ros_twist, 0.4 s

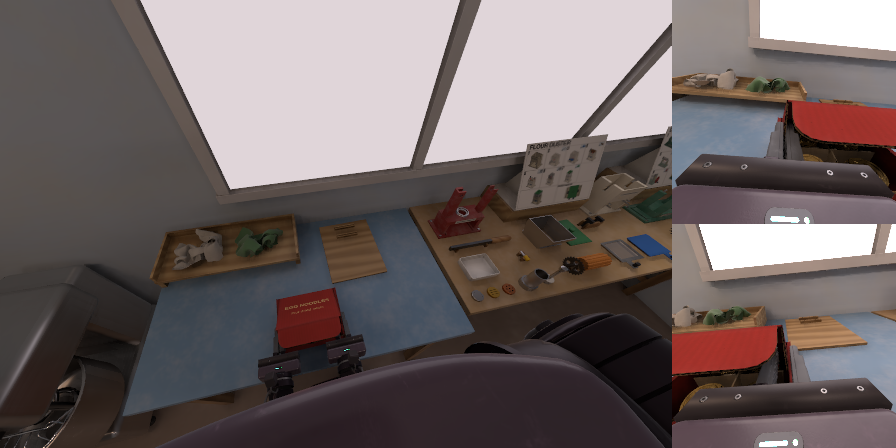R 349 -95 107, 99 -7 -11, -7 -100 0, 16. L 358 98 107, 99 -7 -10, -7 -100 0, 2. Base. Head -16 50. Camera 126 -21 863, 62 -18 -77, -27 -96 0

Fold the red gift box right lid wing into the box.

right_twist: {linear: {x: -0.026, y: 0.001, z: 0.002}, angular: {x: 0.00, y: 0.00, z: 0.00}}
right_gripper: {position: 0.016}
left_twist: {linear: {x: 0.001, y: -0.001, z: 0.001}, angular: {x: 0.00, y: 0.00, z: 0.00}}
left_gripper: {position: 0.000}
cmd_vel: {linear: {x: 0.000, y: 0.000}, angular: {z: 0.000}}
head: {pan: 0.00, tilt: 0.00}
